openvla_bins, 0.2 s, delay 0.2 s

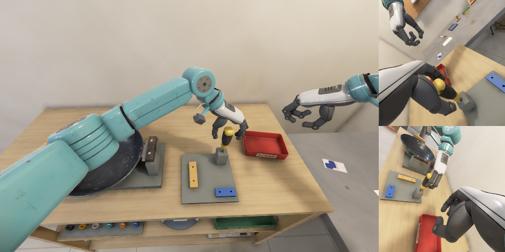R 318 -4 453, -1 70 72, -80 -43 41, 6, tips 17 32 106, 18 63 108, 6 43 75. L 126 32 518, 0 69 72, -100 3 -2, 60, tips 15 -9 124, 24 -85 126, 6 -84 125. Base. Head -3 46. Camera 575, 0 -70 -72

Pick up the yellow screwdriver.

128 128 128 128 128 128 16 128 128 128 128 128 128 128 128 128 128 128 128 128 128 128 79 128 125 128 128 133 128 128 133 128 128 128 128 128 128
